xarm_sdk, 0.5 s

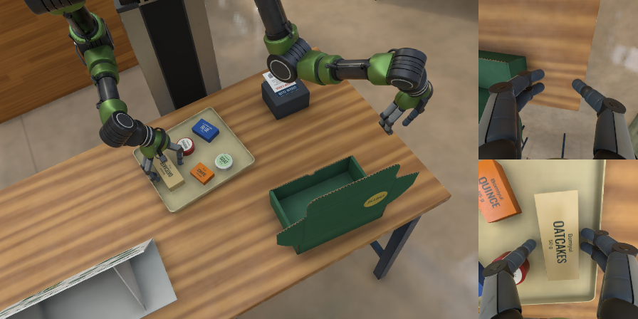R 251 -142 22, 17 4 -98, 25 -97 1, 69, tips 0 -44 146, 12 43 147, -12 42 146. L 440 499 142, 1 -17 -98, -7 98 -17, 42, tips 0 31 146, 12 -29 147, -12 -29 147. Base. Camera 1009 -48 1141, -53 9 -84, 32 94 -10
right.set_servo_cartesian([251.4, -142.2, 22.4, 179.7, -10.1, 14.7])
right.set_gripper_position(465)
right.move_thumb(0.0, -43.8, 145.7)
right.move_index(11.5, 42.5, 146.6)
right.move_middle(-11.5, 42.1, 146.2)
left.set_servo_cartesian([440.3, 499.1, 142.1, -170.1, -0.2, -175.9])
left.set_gripper_position(286)
left.move_thumb(0.0, 30.5, 145.7)
left.move_index(11.5, -29.2, 146.7)
left.move_middle(-11.5, -28.9, 146.6)
base.move(0.0, 0.0, 0.0)

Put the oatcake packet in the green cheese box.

right.set_servo_cartesian([251.1, -141.6, 20.3, 180.0, -10.0, 14.7])
right.set_gripper_position(400)
right.move_thumb(0.0, -38.8, 145.7)
right.move_index(11.5, 37.5, 146.6)
right.move_middle(-11.5, 37.4, 147.1)
left.set_servo_cartesian([440.7, 498.9, 141.7, -170.1, -0.2, -175.9])
left.set_gripper_position(285)
left.move_index(11.5, -28.6, 146.4)
left.move_middle(-11.5, -29.2, 146.6)
base.move(0.0, -0.1, 0.0)
